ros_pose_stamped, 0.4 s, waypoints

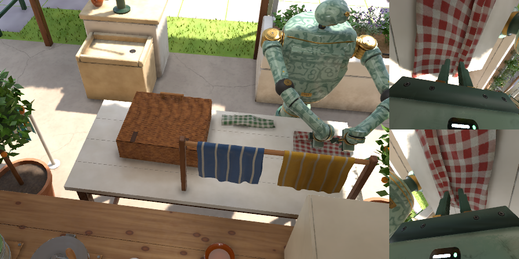R 449 30 53, -50 0 -86, 86 1 -50, 20. L 452 174 53, -50 -1 -87, -87 0 50, 20. Base. Camera 1769 -405 1474, -67 -10 -73, -14 99 0
right_pose: {position: {x: 0.4486, y: 0.0298, z: 0.0531}, orientation: {x: -0.680, y: -0.686, z: 0.182, w: 0.186}}
right_gripper: {position: 0.0202}
left_pose: {position: {x: 0.4518, y: 0.1736, z: 0.0535}, orientation: {x: 0.686, y: -0.681, z: -0.178, w: 0.186}}
left_gripper: {position: 0.0202}
base: {forward: 0.0000, left: 0.0000, turn_left: 0.000}

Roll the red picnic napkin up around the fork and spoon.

right_pose: {position: {x: 0.4949, y: 0.0298, z: 0.0525}, orientation: {x: -0.705, y: -0.709, z: 0.008, w: 0.019}}
left_pose: {position: {x: 0.5045, y: 0.1744, z: 0.0522}, orientation: {x: 0.708, y: -0.706, z: -0.010, w: 0.020}}
base: {forward: 0.0000, left: 0.0002, turn_left: 0.000}
